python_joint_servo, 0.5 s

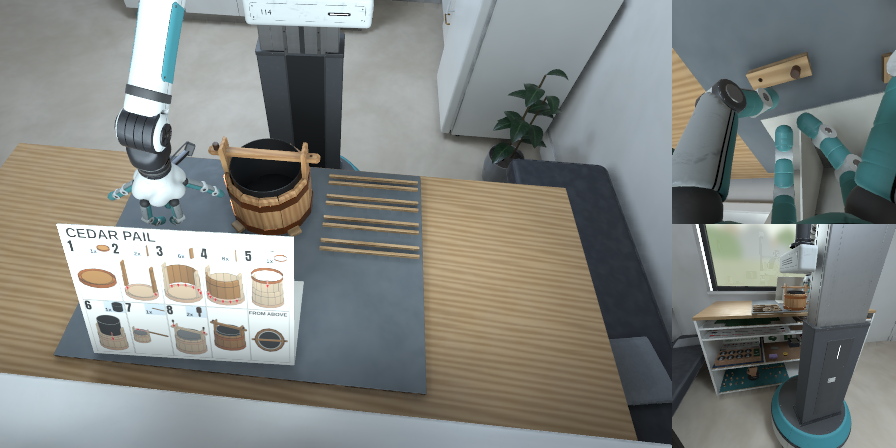R joints 17 55 80 -14 44 -19, 657 -229 974, -2 -17 -99, 98 20 -5, 26, tips 0 -21 147, 113 -36 129, 12 17 147, -12 17 147, -112 -37 130. Torso joints 841. Base. Camera 1164 150 1704, -56 -1 -83, -3 100 2
arm.servo_j([0.302, 0.958, 1.391, -0.242, 0.770, -0.333])
arm.gripper.move(0.026)
arm.move_thumb(0.000, -0.021, 0.147)
arm.move_index(0.113, -0.036, 0.129)
arm.move_middle(0.012, 0.017, 0.147)
arm.move_ring(-0.012, 0.017, 0.147)
arm.move_little(-0.112, -0.037, 0.130)
torso.move(0.841)
base.move(0.000, 0.000, 0.000)

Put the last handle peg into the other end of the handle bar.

arm.servo_j([0.289, 1.100, 1.336, -0.324, 0.681, -0.288])
arm.move_index(0.112, -0.037, 0.129)
